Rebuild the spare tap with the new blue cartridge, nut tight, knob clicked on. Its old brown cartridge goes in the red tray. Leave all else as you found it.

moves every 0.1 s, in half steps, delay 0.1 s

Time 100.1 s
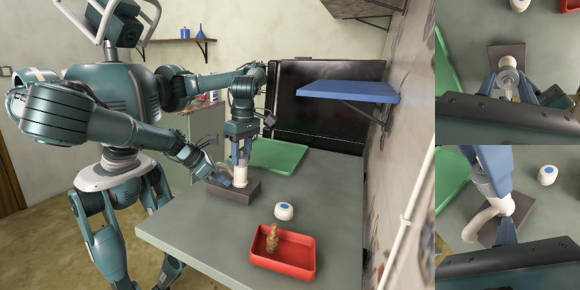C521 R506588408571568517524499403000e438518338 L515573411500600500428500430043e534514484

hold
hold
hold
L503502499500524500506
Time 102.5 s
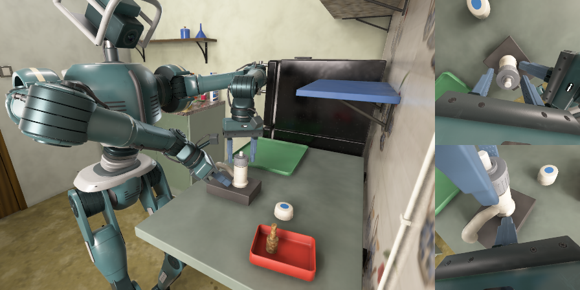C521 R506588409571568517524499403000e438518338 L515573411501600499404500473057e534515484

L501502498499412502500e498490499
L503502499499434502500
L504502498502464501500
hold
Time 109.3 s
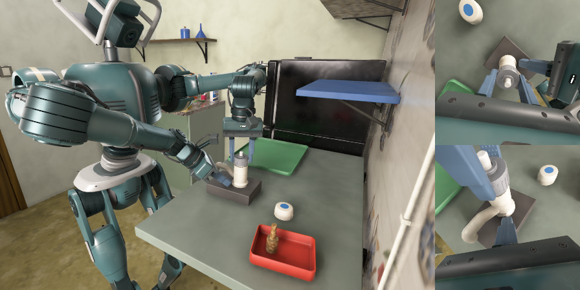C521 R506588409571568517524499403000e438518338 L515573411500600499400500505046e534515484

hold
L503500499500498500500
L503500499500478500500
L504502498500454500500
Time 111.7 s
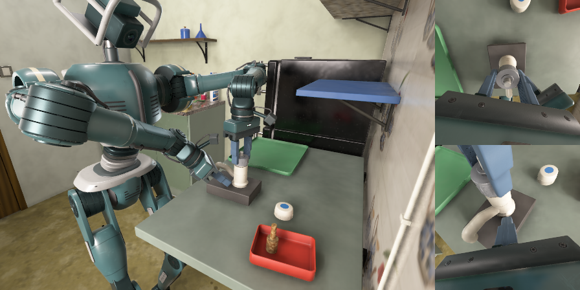C521 R506588409571568517524499403000e438518338 L515572411500600500425500434043e534514484

L503502499500584500500e500502500
L502502501502600501506
L503502499503592499500
L504502498501570498500
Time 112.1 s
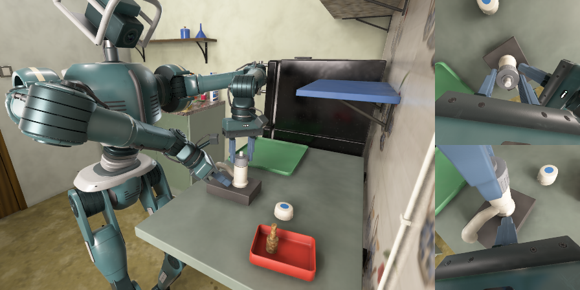C521 R506588409571568517524499403000e438518338 L515572411500600499401500489044e534515484

L503502499500538500500
hold
hold
hold
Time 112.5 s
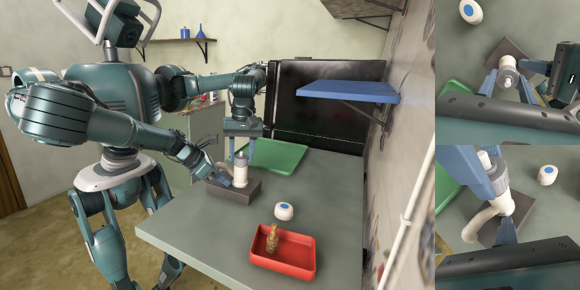C521 R506588408571568517524499403000e438518338 L515572411500600499400500504043e534516484

L503502499501504498513
L503500499
L503498499
L503500499501496503500
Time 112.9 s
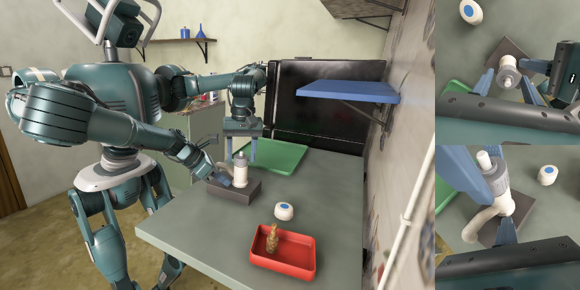C521 R506588409571568517524499403000e438518338 L515572411501600499400501506056e534515484

L503502499501478503500
L503502499500452500500e498492499
L503502499500422500500
L501502498500404500500
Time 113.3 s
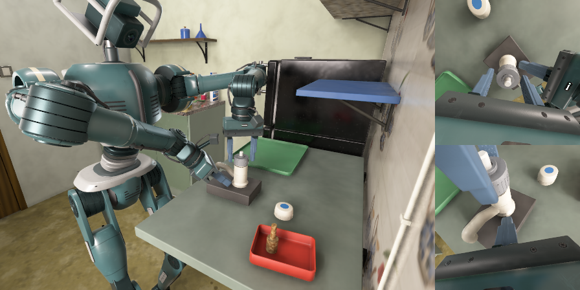C521 R506588409571568517524499403000e438519338 L515572411500600500404500474056e534514484

L504502498500412500500
L504502498500434500500e499490502
L503502499499464502500
hold
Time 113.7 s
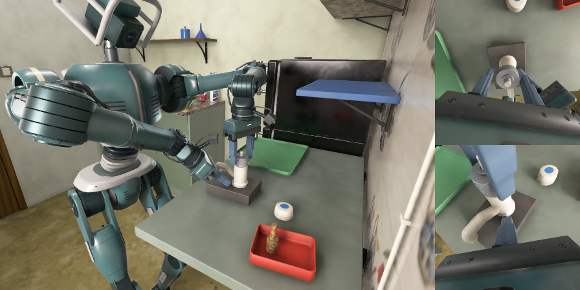C521 R506588409571568517524499403000e438519338 L515572411500600500427500431056e533513484

L503502499500498500500
L503502499500500500460
L503502499500500500460
L504502498500500500460
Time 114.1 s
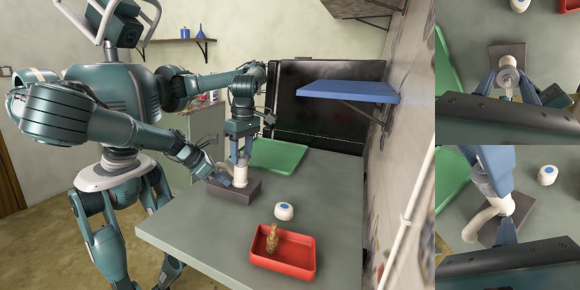C521 R506588409571568517524499403000e438519338 L515572411500600499428500431044e533513484

L504502498500500500460
L504502498500500500490
L503502499500500500490
L503502499500500500490
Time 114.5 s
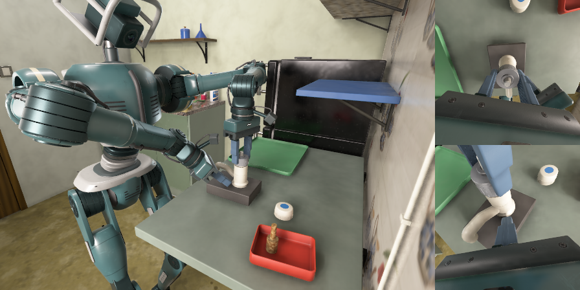C521 R506588409571568517524499403000e438518338 L515572411500600499428500431043e533513484

hold
hold
hold
hold
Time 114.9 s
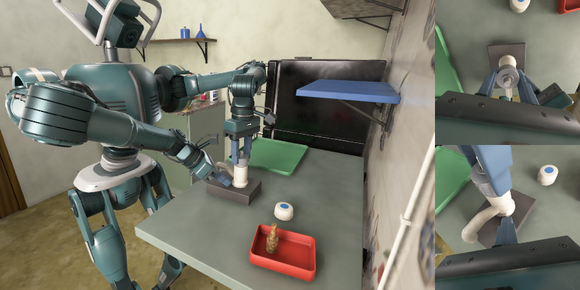C521 R506588409571568517524499403000e438518338 L515572411500600499428500431043e533513484

L504502498502520501500
L504502498502540501500
L504502498500554500500
L503502499500554500500
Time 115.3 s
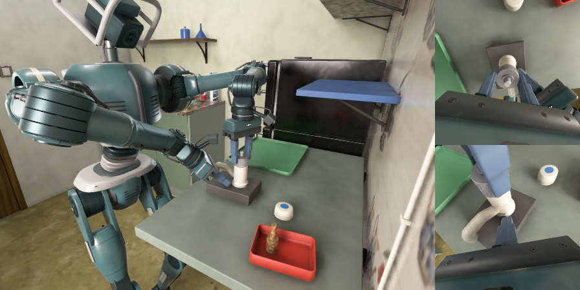C521 R506588409571568517524499403000e438518338 L515572411500600499416500445044e533514484

L502502501500538500500
hold
hold
L503502499500524500500
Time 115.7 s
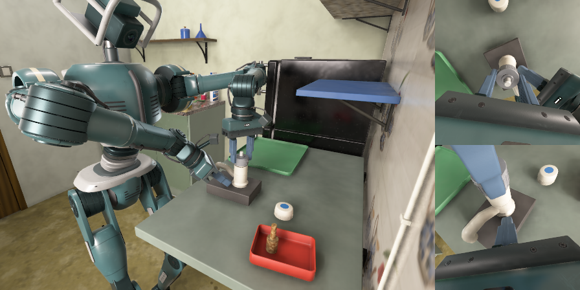C521 R506588409571568517524499403000e438518338 L515572411500600499409499458043e534514484

L503502499501542498500
L503502499503550499500
L504502498502550501500e499496497
L504502498500538500500
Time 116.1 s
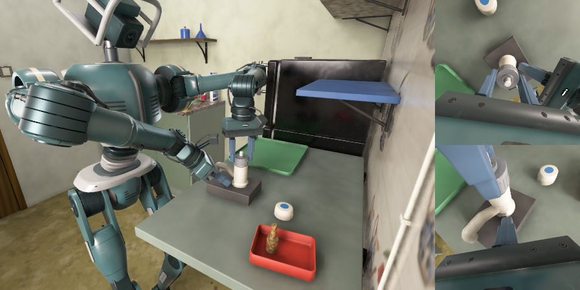C521 R506588408571568517524499403000e438518338 L515572411500600500401500485044e534515484

hold
hold
L503502499
L503502499500506500525
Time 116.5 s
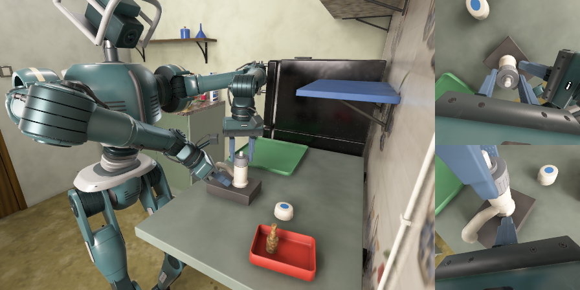C521 R506588408571568517524499403000e438518338 L515572411500600499400500491043e534514484

L503500499
hold
L503498499
L503496499
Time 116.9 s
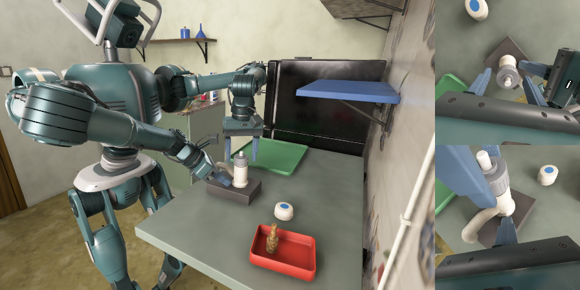C521 R506588409571568517524499403000e438518338 L515572411500600499400500493068e534514484

L503480499
L505462496
L519448482500494500500
L539448463502486501500
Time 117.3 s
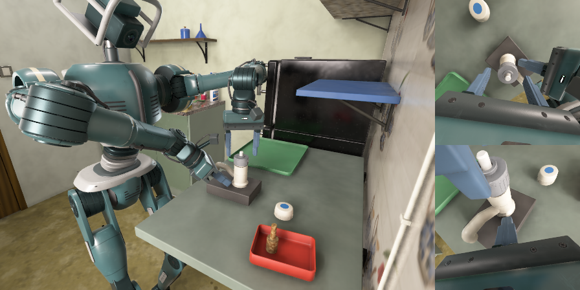C521 R506588409571568517524499403000e438518338 L516564410500600499400500492068e533511484

L559466444502480501500
L574490429500476500500
L580516424500474500500
L577534424500474500500e492512430
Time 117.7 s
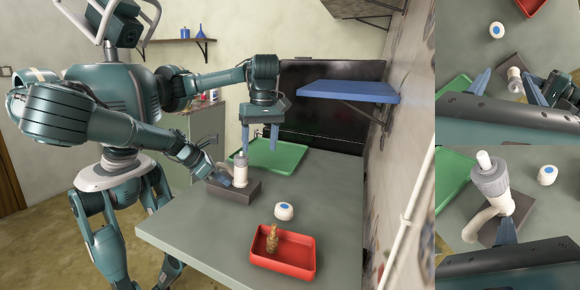C521 R506588409571568517524499403000e438518338 L530561397500600500403500476068e532510472

L568562435500478500500e492522437
L556582449498484499500
L541598465498488499500
L528598476498492499500
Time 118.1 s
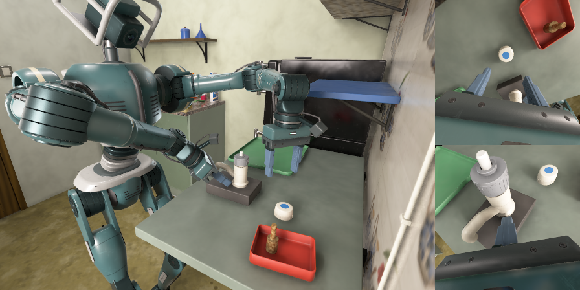C521 R506588408571568517524499403000e438518338 L541575386500600500407500464068e531517460

L514582486
L506558494
L503532499
L503514499
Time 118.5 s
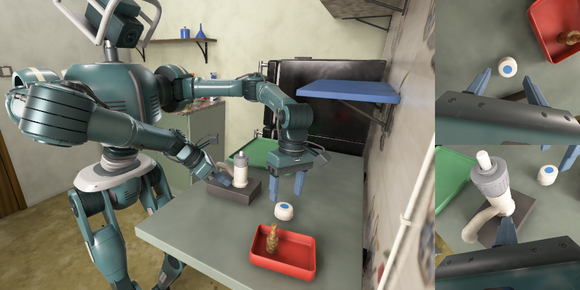C521 R506588409571568517524499403000e438518338 L543588384500600500407500462068e531523458

hold
hold
L501516498
L501532498
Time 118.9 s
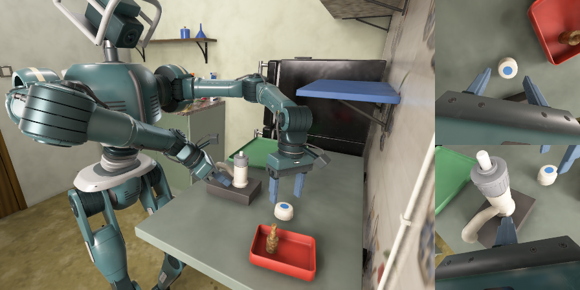C521 R506588409571568517524499403000e438518338 L543589384500600499407500462068e531524458

L501546498
L504548498
L504540498
L503528499
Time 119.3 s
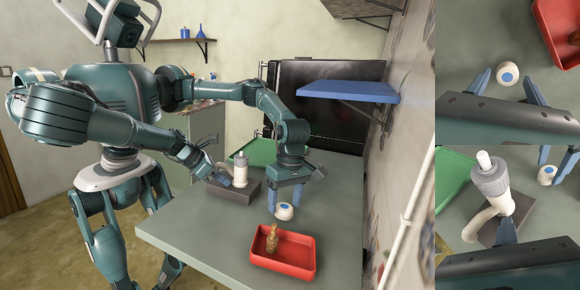C521 R506588409571568517524499403000e438518338 L543598384500600499407500462068e531528457

L503516499
hold
hold
L501502498500498500460
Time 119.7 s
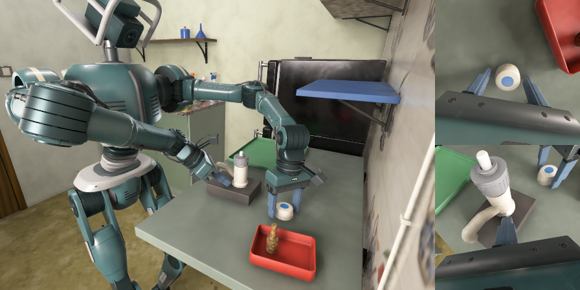C521 R506588409571568517524499403000e438518338 L543599384500600499407500462068e530529457

L501502498500498500460
L503502499500500500460
L503502499502500501460
L503502499502500501460
